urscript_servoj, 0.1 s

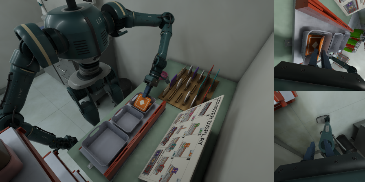R joints 17 51 -104 66 -28 12 -139, 114 -315 565, -7 41 -91, -100 2 8, 30. L joints 78 59 -114 116 -75 25 40, 368 111 917, 6 -70 -71, 6 -71 70, 14. Torso joints 478. Base. Camera 715 -307 1509, -50 50 -71, 73 68 -3
servoj([0.2915, 0.8844, -1.8133, 1.1595, -0.4934, 0.2042, -2.4214]) # right
rq_move(186) # right
servoj([1.3576, 1.0287, -1.9816, 2.0182, -1.3084, 0.4354, 0.6912]) # left
rq_move(223) # left
set_torso([0.478])
set_base([0.000, 0.000, 0.0000])

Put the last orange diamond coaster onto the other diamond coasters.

servoj([0.2893, 0.8827, -1.8097, 1.1543, -0.4926, 0.2090, -2.4238]) # right
servoj([1.3435, 1.1434, -1.9304, 2.0324, -1.2043, 0.5170, 0.5448]) # left
set_base([0.000, 0.000, 0.0001])
